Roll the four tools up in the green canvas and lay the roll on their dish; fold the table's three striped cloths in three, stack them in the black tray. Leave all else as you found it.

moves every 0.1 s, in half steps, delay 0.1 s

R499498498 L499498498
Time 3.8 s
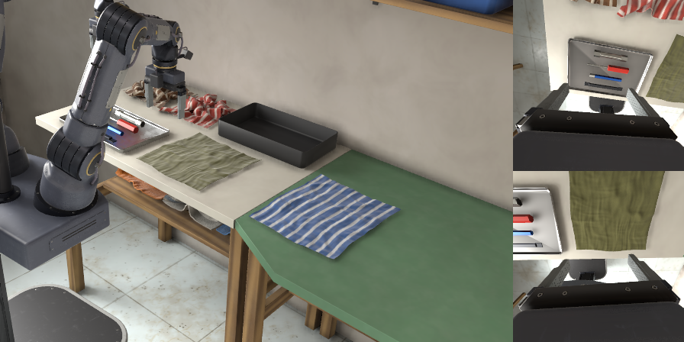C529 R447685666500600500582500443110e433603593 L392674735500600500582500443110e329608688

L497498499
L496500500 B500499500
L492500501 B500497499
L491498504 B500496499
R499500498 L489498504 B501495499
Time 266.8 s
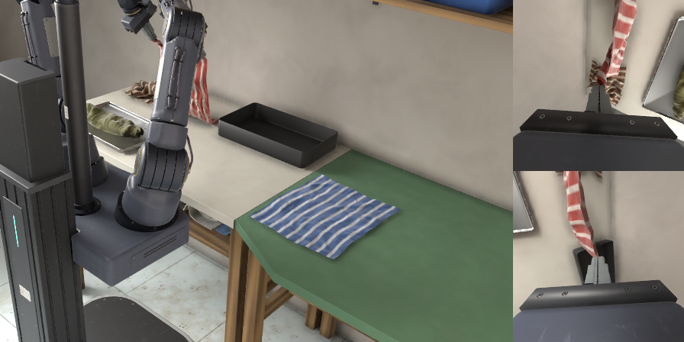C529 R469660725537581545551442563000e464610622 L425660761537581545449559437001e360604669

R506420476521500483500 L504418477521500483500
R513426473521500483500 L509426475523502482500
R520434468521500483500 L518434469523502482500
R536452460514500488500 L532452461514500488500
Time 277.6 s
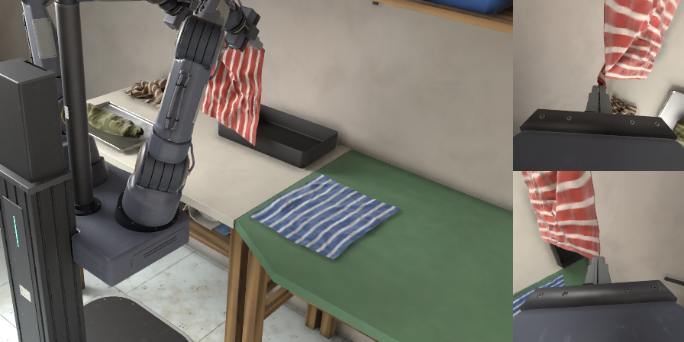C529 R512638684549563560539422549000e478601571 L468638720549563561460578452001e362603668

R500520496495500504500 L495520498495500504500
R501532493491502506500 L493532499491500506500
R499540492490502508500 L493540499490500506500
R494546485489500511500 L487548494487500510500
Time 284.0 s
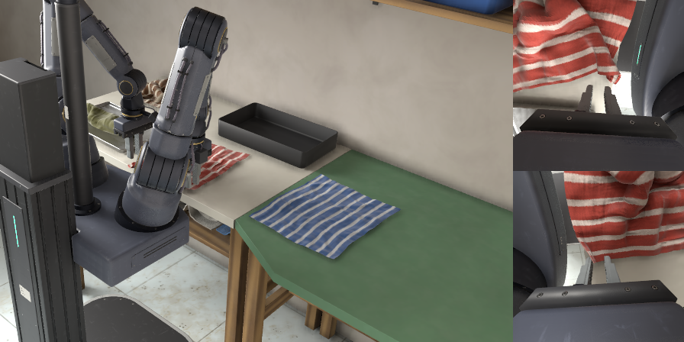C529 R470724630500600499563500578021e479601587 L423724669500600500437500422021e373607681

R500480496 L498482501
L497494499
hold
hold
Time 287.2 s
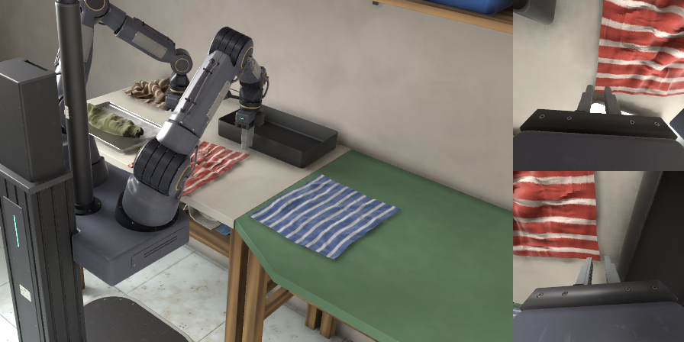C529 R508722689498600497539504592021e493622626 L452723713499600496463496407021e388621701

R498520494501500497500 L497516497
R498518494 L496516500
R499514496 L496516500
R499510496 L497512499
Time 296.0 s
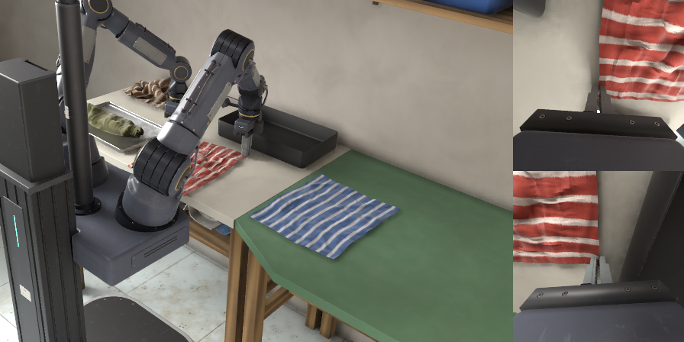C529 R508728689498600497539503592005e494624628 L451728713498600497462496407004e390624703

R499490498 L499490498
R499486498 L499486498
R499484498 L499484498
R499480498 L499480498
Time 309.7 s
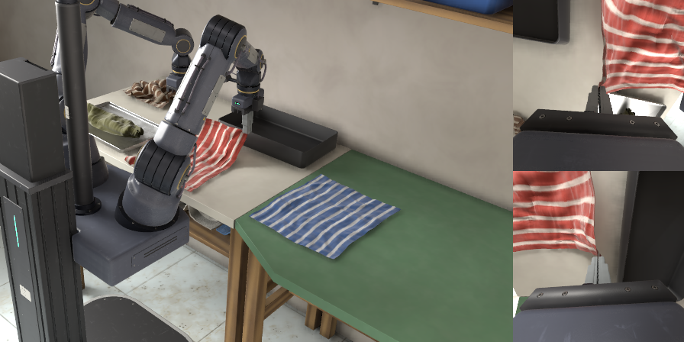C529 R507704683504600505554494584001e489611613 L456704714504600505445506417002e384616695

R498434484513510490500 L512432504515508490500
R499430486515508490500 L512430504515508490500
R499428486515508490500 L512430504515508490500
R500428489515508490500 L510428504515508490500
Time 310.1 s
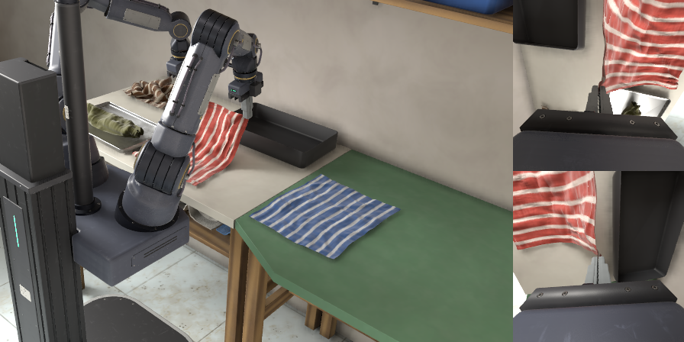C529 R507689679512598515558481579001e485605600 L459689716512598515441519421002e379611689

R501430493513508490500 L509430505515508490500
R506428498518506486500 L509428505518504486500
R507426501521502483500 L509428505521502483500
R508426503523500482500 L509426505523500482500
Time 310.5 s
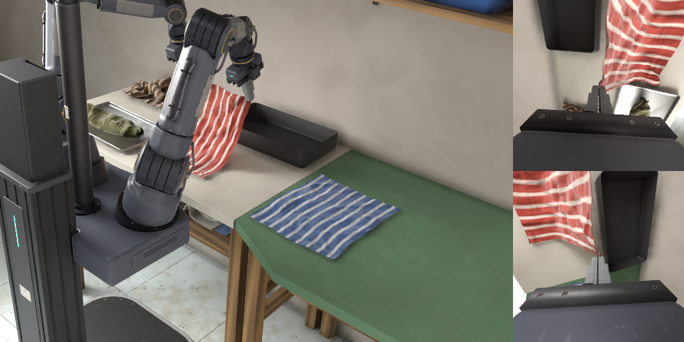C529 R508674678521594526559466573001e481602589 L461674717522594526441534427002e374607683

R507426508523500482500 L509426505525500481500
R509426507524500480500 L507426506526500479500
R507426508526500479500 L507426506526500479500
R506432504523500482500 L507430506523500482500
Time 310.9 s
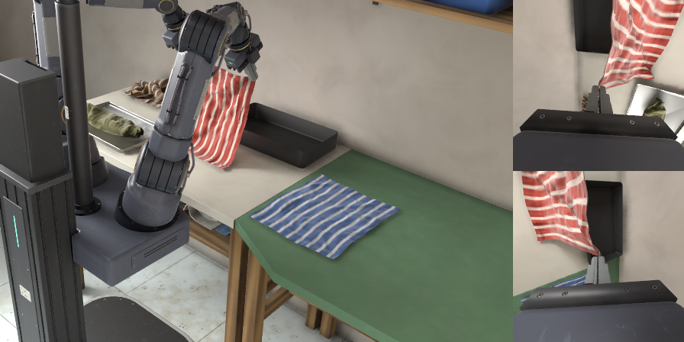C529 R510659680534584542553446565001e479601580 L463659719534584542447554435002e368604675

R506438504520500486500 L506436504519500484500
R506448504516500487500 L506448504516500487500
R505456502514500488500 L505456502514500488500
R503468501510500492500 L503468501510500492500
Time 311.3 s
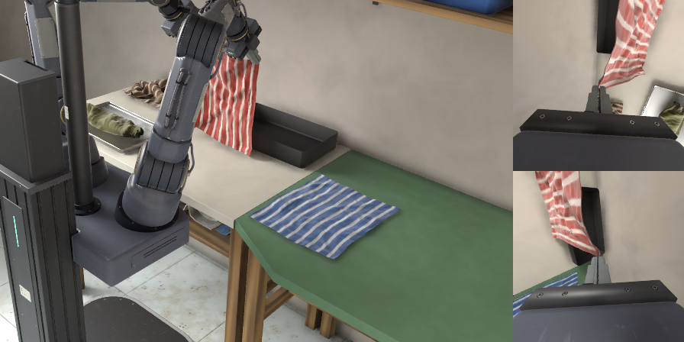C529 R511646681542574553547432557001e479601573 L465646720543574553454568443002e364603670

R500478500508500493500 L502476499509500494500
R500488500 L500488500505500496500
L499496498
hold
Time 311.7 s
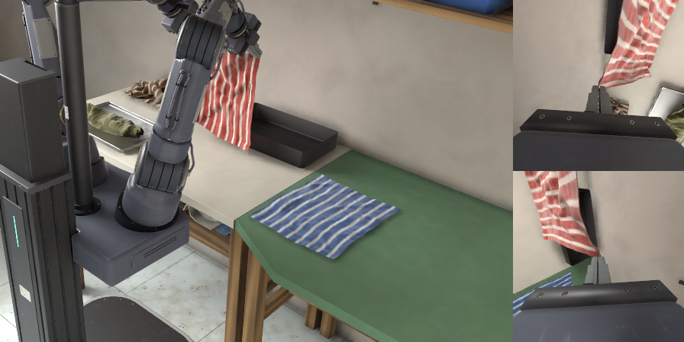C529 R512643682545569556544428554001e478601571 L465642720546569556456572446002e362603668

R499498498
hold
hold
hold
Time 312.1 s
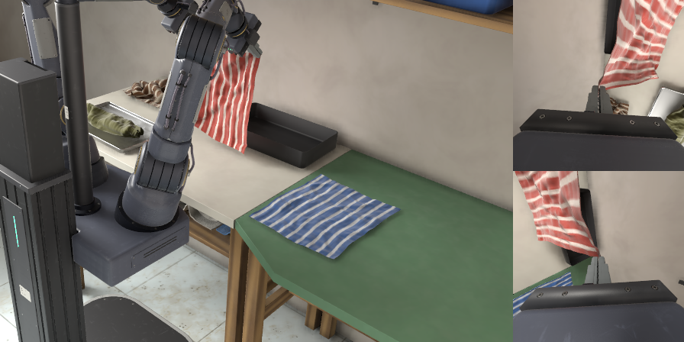C529 R512643682545569556544428554001e478601571 L465642720546569556456572446002e362603668

hold
hold
hold
hold
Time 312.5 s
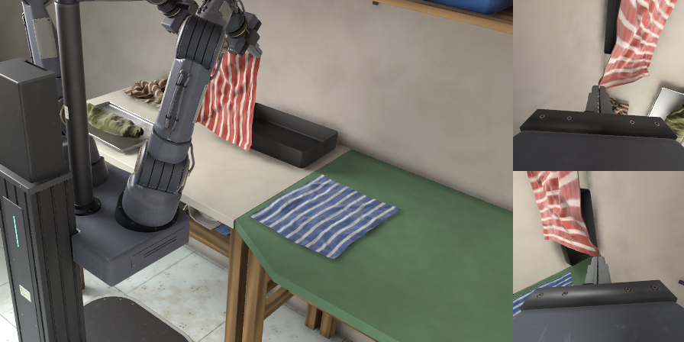C529 R512643682545569556544428554001e478601571 L465643720546569556456572446002e362603668

hold
hold
hold
hold
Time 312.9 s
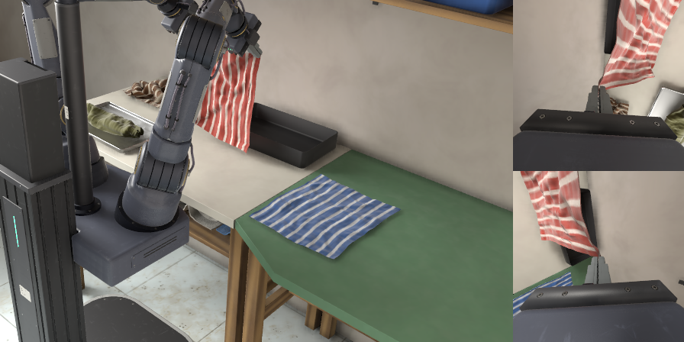C529 R512643682545569556544428554001e478601571 L465643720546569556456572446002e362603668

hold
hold
hold
hold
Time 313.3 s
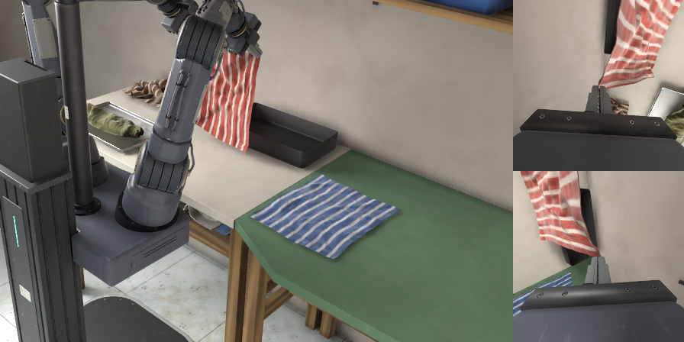C529 R512643682545569556544428554001e478601571 L465643720546569556456572446002e362603668

hold
hold
hold
hold
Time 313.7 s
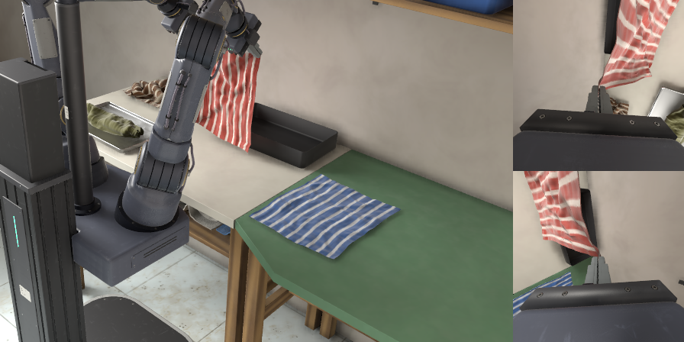C529 R512643682545569556544428554001e478601571 L465643720546569556456572446002e362603668

hold
hold
hold
hold
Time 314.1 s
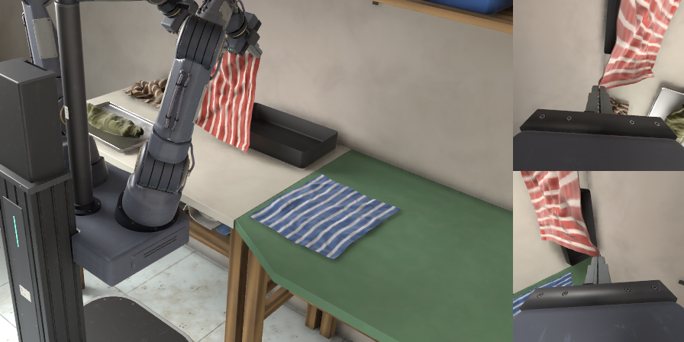C529 R512643682545569556544428554001e478601571 L465643720546569556456572446002e362603668

hold
hold
R507500506 L505498507
R512502514 L512502514
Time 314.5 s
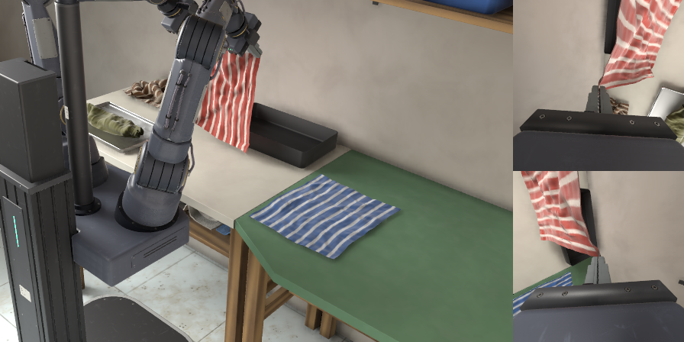C529 R512643682545569556544428554001e478601571 L465642720546569556456572446002e362603668

R512508514 L510510513499500503500
R503516503497500503500 L501516504495500504500
R486522480492500507500 L486520482492500507500
R470524463489500511500 L470524463488500509500
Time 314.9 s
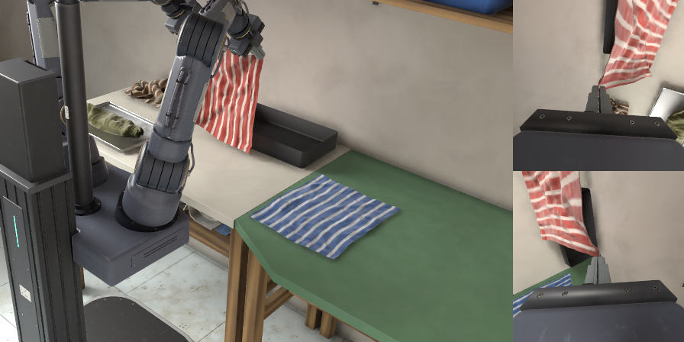C529 R514645684544571555545430555001e479600574 L467645722544572554455570444002e365603671

R462522453486500512500 L461522451487500512500
R458520450484500513500 L459520452484500513500
R458518450482500514500 L461518451482500514500
R460516449482500514500 L460516449482500514500
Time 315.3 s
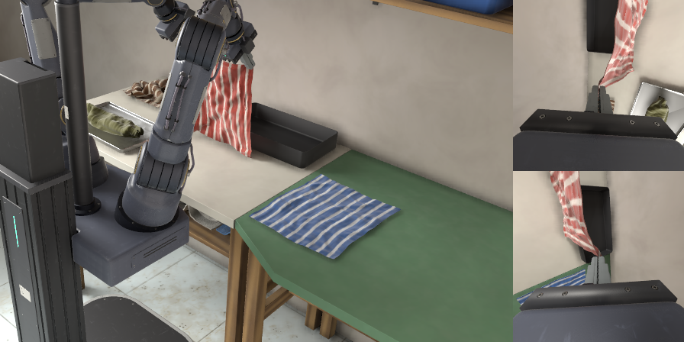C529 R506650674538580547551440562001e479601569 L459650713538580546449560438002e361603667

R460516449482500514500 L459516447483500516500
R460518449482500514500 L460516449483500516500
R459522452484500513500 L461522451482500514500
R462526455484500513500 L462528453484500513500
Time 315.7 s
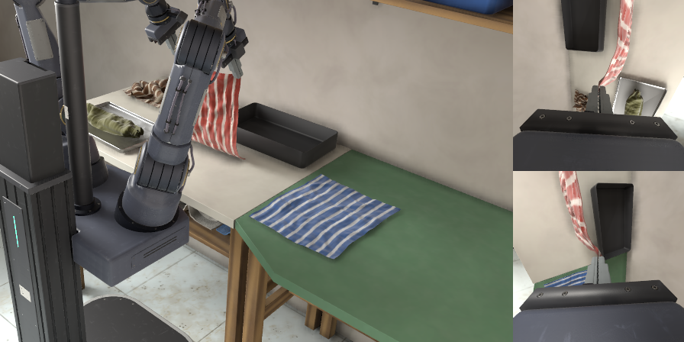C529 R498654664529589536556454569001e479602565 L451654702529589535444545431002e358602663

R465532456484500513500 L462532455484500513500
R466536458484500513500 L466536458484500513500
R466538458486500512500 L467538460484500513500
R467540461486500512500 L467538461486500512500
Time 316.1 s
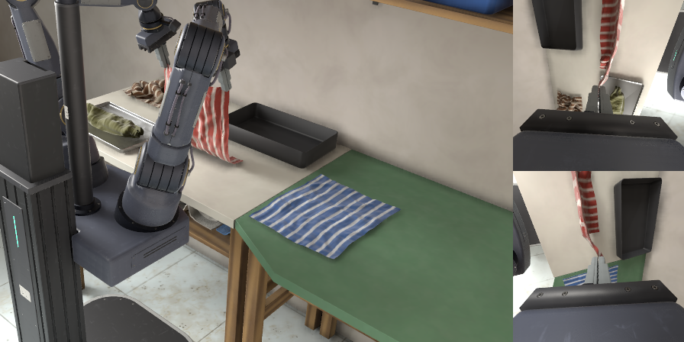C529 R490661655520595525560468573001e479602562 L443661693520595525440532427002e355602661

R469540461486500512500 L467540461487500512500
R470540463487500512500 L470540463487500510500
R470542463488500509500 L472542462487500510500
R471544464488500509500 L471544464487500510500
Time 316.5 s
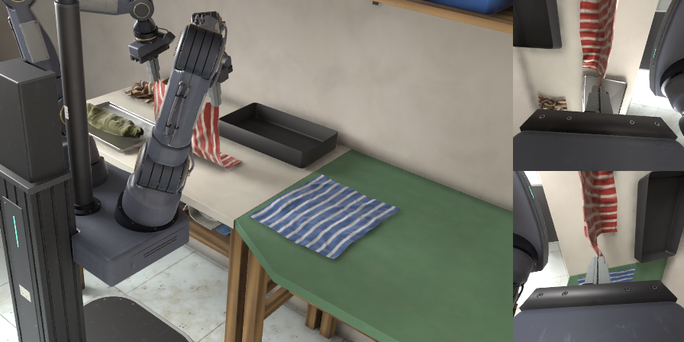C529 R484670647512598516562480576001e479603560 L437670685512598515438520424002e354603659

R471542466488500509500 L471544466488500509500
R471544466487500512500 L471544464488500509500
R471546466487500512500 L473544465489500511500
R473546465487500510500 L473544465487500512500
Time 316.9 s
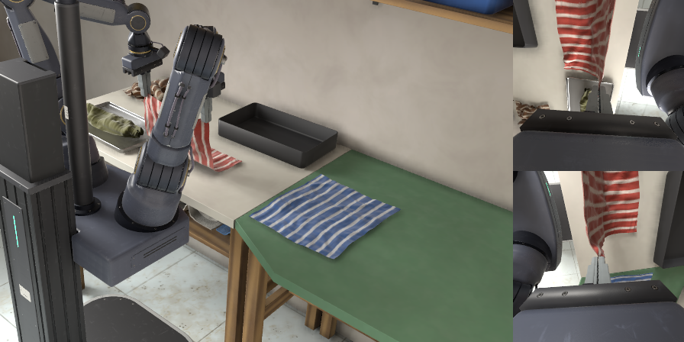C529 R478680640505600507563491577001e479603560 L431680678506600507437509423002e353603658

R473544465487500510500 L474546467487500510500
R473546465487500512500 L471546466485500510500
R475542471487500512500 L475542471487500510500
R479538474488500509500 L479538474488500509500
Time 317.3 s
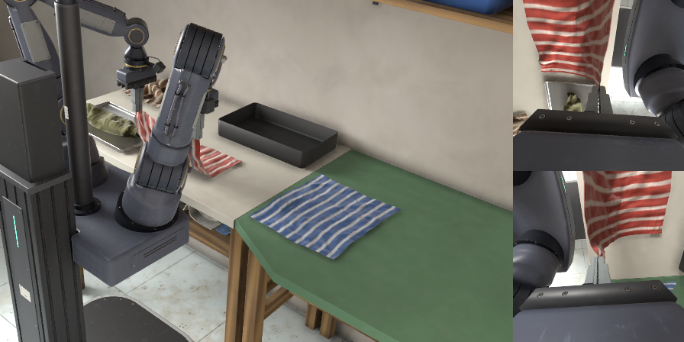C529 R472690633498600498563503577001e479602561 L425689671498600497437496423002e354603659

R483532479490500508500 L482532477490500508500
R486526482492500507500 L486526482492500507500
R488518487493500505500 L490518487493500505500
R492512490 L492512490495500504500
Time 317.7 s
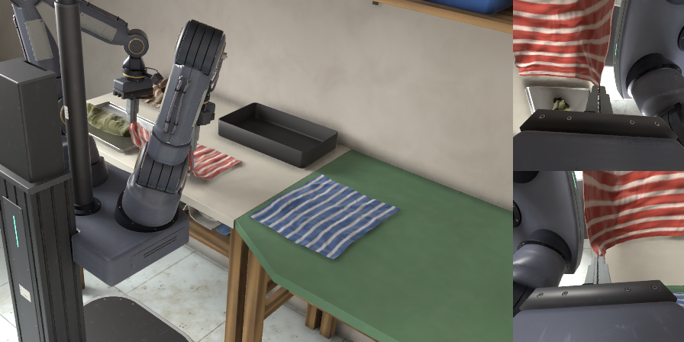C529 R469696629492599491563512577001e479602565 L422696667492599491437488423002e357602662

R496506495498500501500 L496506495
hold
hold
hold
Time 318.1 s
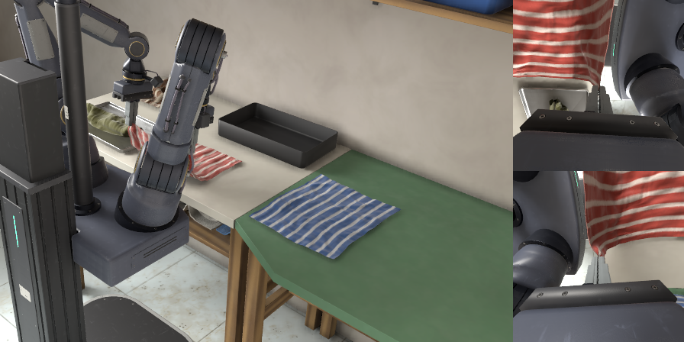C529 R468698628491599489563514577001e479601566 L421697666491599489437486423002e358602664

R500506500 L497508499
R501516502499500503500 L500516500498500501500
R504524505497500503500 L501524504496500501500
R507526508495500504500 L506528509496498501500
R513528512493500505500e497496551 L509530512493498505500e532508548
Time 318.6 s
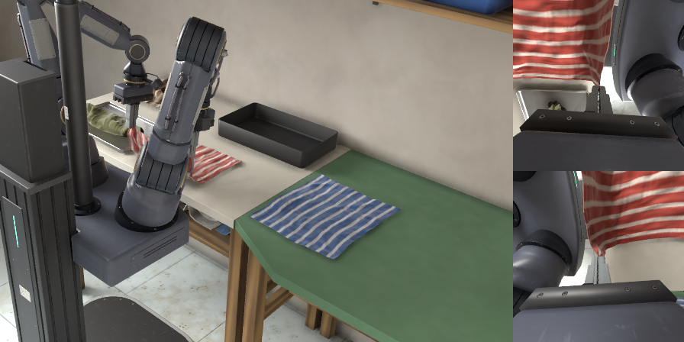C529 R469701629490599489563515577001e479601569 L421700667490599488437485424002e360603666

R516528519491500506500 L512528514492500507500
R519524525490500508500 L517524521490500508500
R520518524490500508500 L519518525488500509500
R522516523490500508500 L520516524488500509500
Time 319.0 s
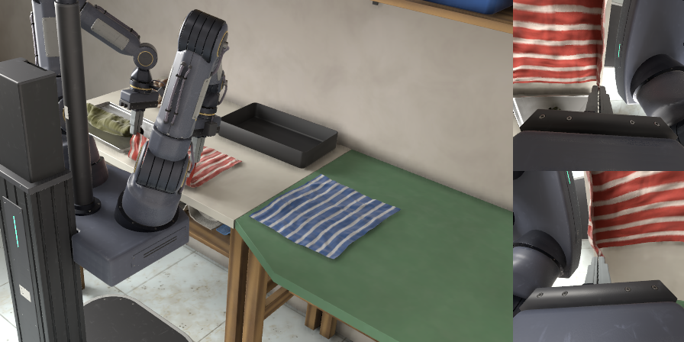C529 R472706633485597482562523575001e479601582 L424707670486597482439477424002e368605677

R520518524488500509500 L520516522488500509500
R519518525488500509500 L517518521488500509500
R519520525488500509500 L517520521488500509500
R518522523487500512500 L517522521487500510500
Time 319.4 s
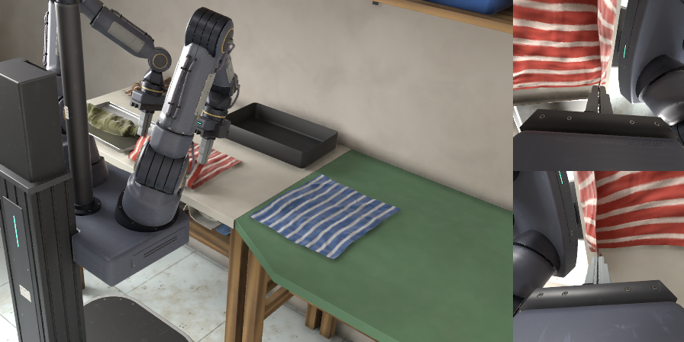C529 R477710638479594474560533573001e482603595 L428710675479594474441467427002e377610687

R520524522487500512500 L516522519487500510500
R518524523487500510500 L514524520487500512500
R517524521488500509500 L514524518489500511500
R516524519488500509500 L516526517488500509500
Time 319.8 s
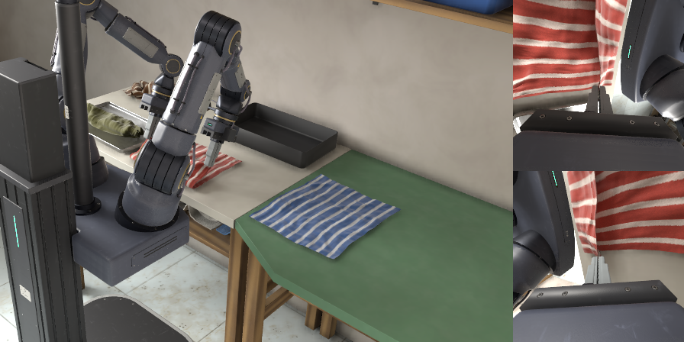C529 R481715643472589465557545569001e486608608 L432715680472589465444455430002e385617696

R516524517488500509500 L516526517488500509500
R514524518488500509500 L513524516488500509500
R512522514490500508500 L512522513490500508500
R511520511494500507500 L509518512493500505500
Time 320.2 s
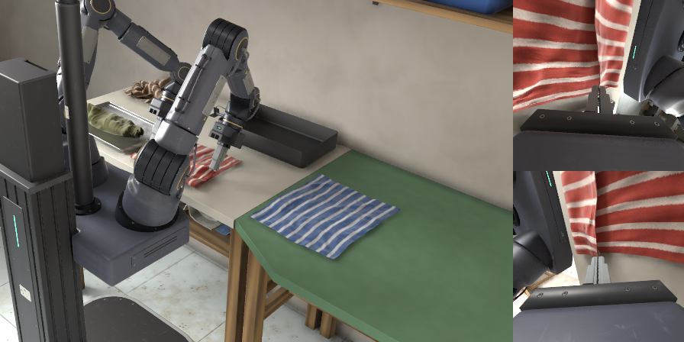C529 R485721648466584458553554565001e490616619 L435721684466584457447445435002e393625703

R508516510497500503500 L507516508497500503500
R505512507 L505512507
R503508503498500501500 L504508505498500501500
R503504501
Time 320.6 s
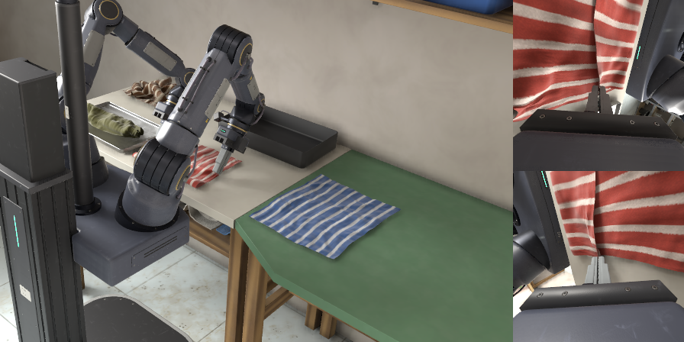C529 R486725650463581455551558563001e493620624 L437725686463581455449442437002e397629706

hold
hold
hold
R502498506499500503500 L501500504497502503500
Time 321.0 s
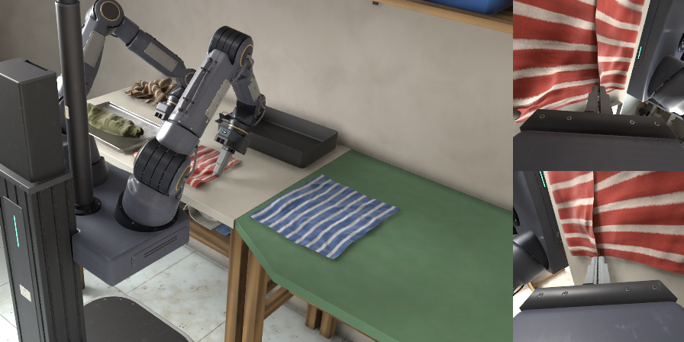C529 R487725651463581454551559563001e493621625 L438725687464581454449441437002e397630707

R504498511495500504500 L501502508494502507500
R506500515491500506500 L503502512494502507500
R503502514493500505513 L502500510493500505512
R503502507495500504500
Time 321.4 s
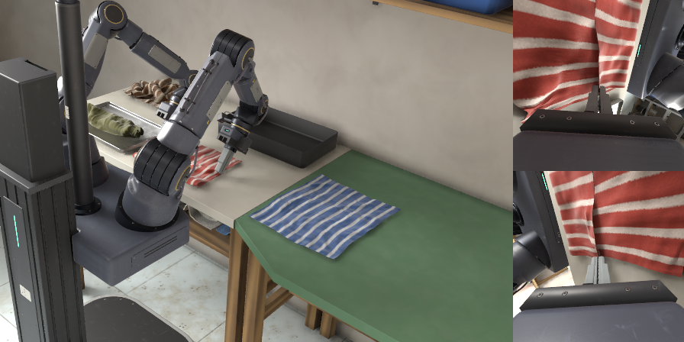C529 R488725653460578451549563560001e494624628 L438725689460578452451437440002e399632708

R500500500 L500500500499500503500
R499498498
hold
hold
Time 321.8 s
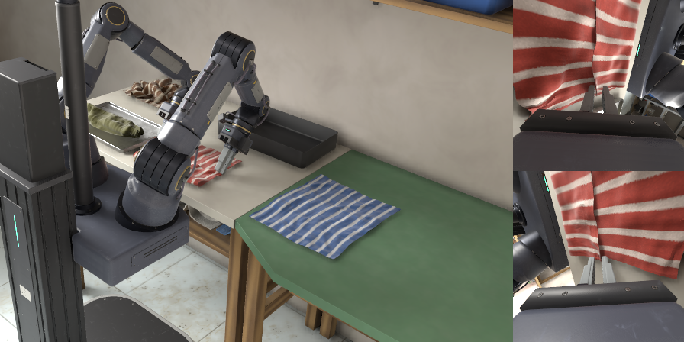C529 R488726654459576450548565559014e495626629 L438726689459577451452436441014e400634709

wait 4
R500498500 L500498500
R503496503 L501496504
R507496508 L506496509
R511494511 L511494511
R512492514502500499503 L515492516501500497503
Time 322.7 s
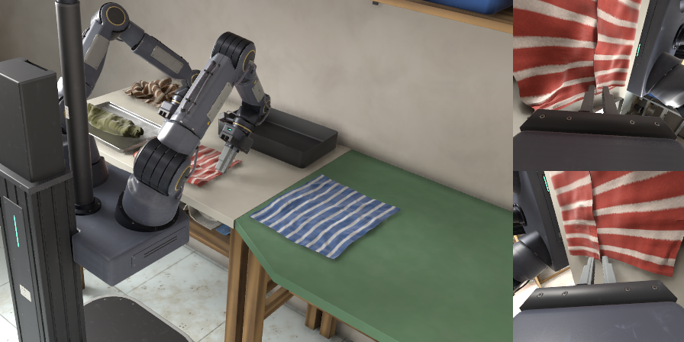C529 R489725655459576450548564559014e495626630 L439725690459577451452436441014e400634709

R516486519507500495500e493496503 L516486519506500493500
R517484521512500491500 L517482521510500492500
R510488513 L512488513509500494500
R503496503503500497500
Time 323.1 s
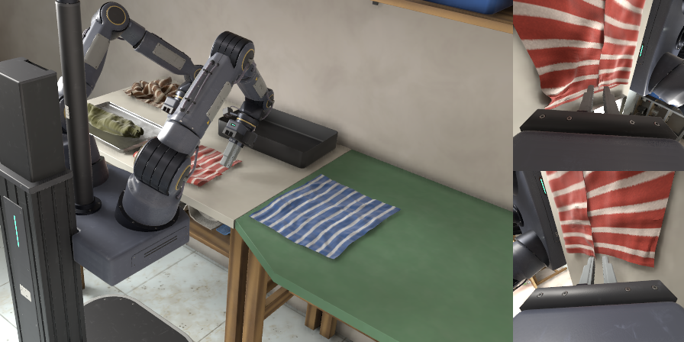C529 R492723659462580454550560562016e494625630 L442723695462580453449440438017e400633708

hold
R500498500 L499498498
hold
hold
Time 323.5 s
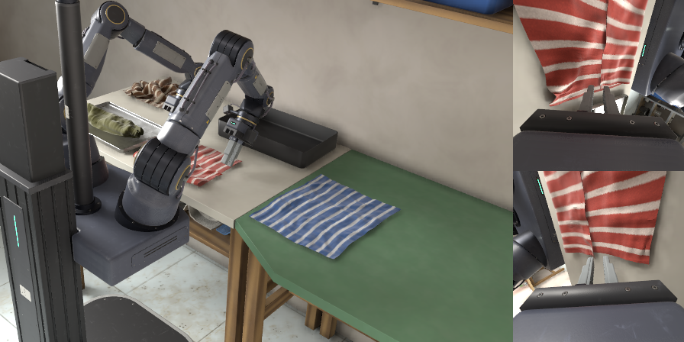C529 R493722660463581455551559563017e494625629 L443722695462581455449441437017e400633708

hold
R501492504505500496500 L501492504505500496500
R506486510512500491503 L506486510512500491503
R509480518516500487500 L513480516516500487500
R513480523519500484505 L515478522521500483505
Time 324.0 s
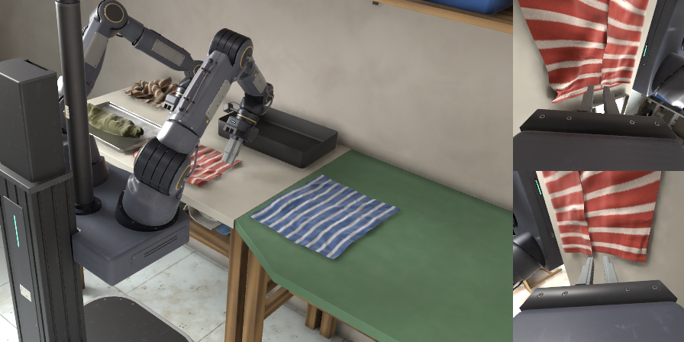C529 R494721661465584458553555565017e493623628 L444721696465584458447445435017e399631707

R516482530525500481500 L519482527524500480500
R517488532526498479507 L519488527526500479500
R517496532528498478500 L519494527526496479500
R515500531528496478500 L519500527528494478503
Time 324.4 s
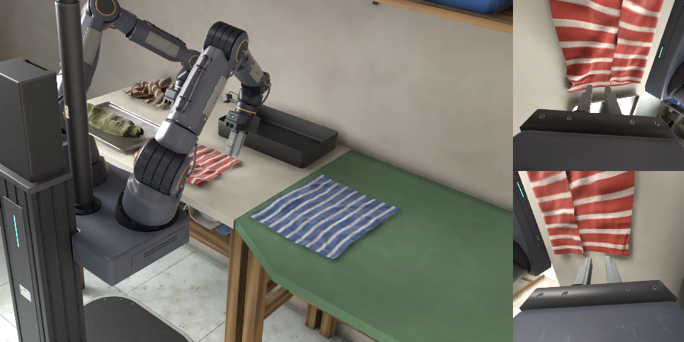C529 R497718667477593472559536572024e490617623 L448718702477593472441464428022e395624703

R515504526525496481500 L517504526525494481500
R513506523521496483500 L513506523523494482500
R510508520518498486500 L510506520518494486500
R507506517516498487500 L508506514515496490500
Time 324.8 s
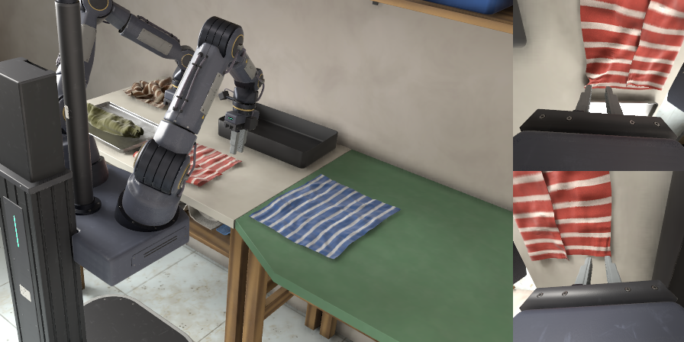C529 R500719673492599489560514579024e487614619 L452719708492599489441487420025e391620699

R504506511512498491500 L506506510512496491500
R503504507509500494500 L505504507508498493500
hold
R500498500502500499500 L500500500502500499500
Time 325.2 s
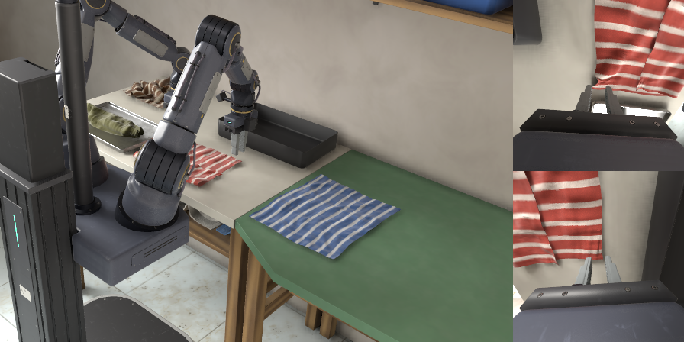C529 R502720676498600498560503580024e485613618 L453720710499600498442498418025e390618698

hold
hold
R499508498 L499506498
R499516496 L497514499
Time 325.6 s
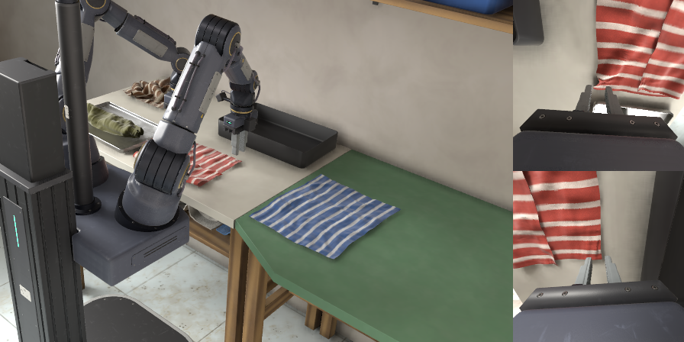C529 R502720676499600499560502580024e485612618 L453720711499600499442498418025e390618697

R499520496 L497518499
R499518496 L497520499501498502500
R499520496 L499520498
R499520496 L501520497
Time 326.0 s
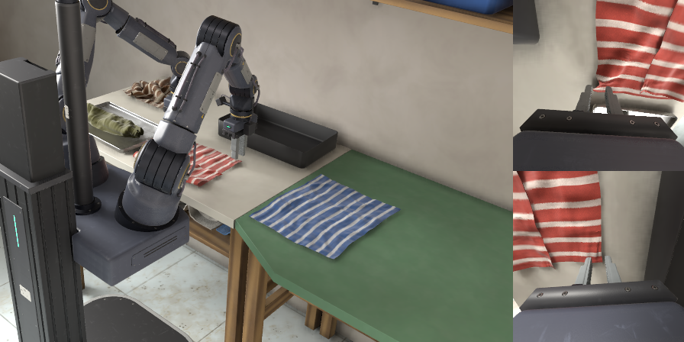C529 R502724676499600499560502580024e486614620 L453724711499600499443498418025e391619699

R499516498 L500516500
R500512500 L499512498
hold
L499500498
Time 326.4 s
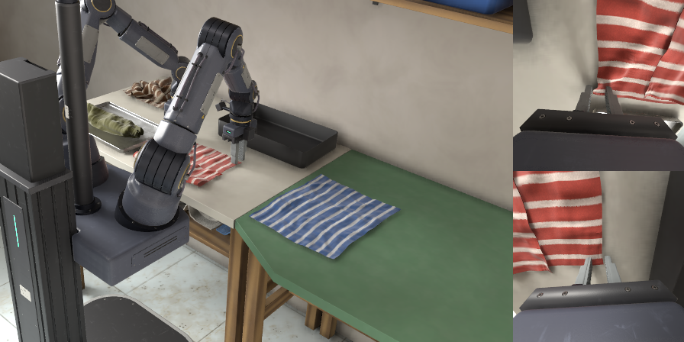C529 R502728676499600499560502580024e487615622 L453728711499600499443498418025e393621700

hold
hold
R499500498499500498500 L500500500
R497504497 L500504500499502498500
R497506497 L500506500
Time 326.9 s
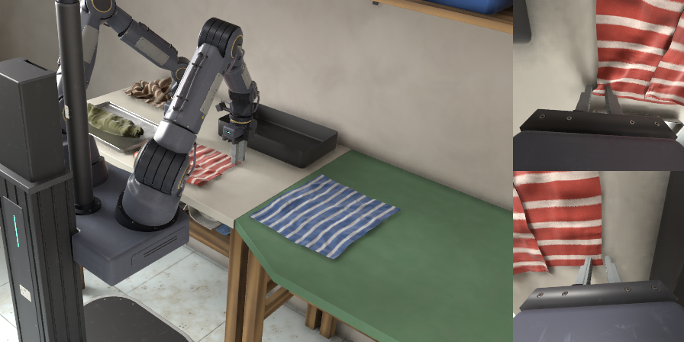C529 R502728676499600498560502580024e486615622 L453728711499600499443498418025e393621700

R499506498 L499506498
R499508498500500500503 L499506498
hold
R499506498500500500497 L499506498500500500497
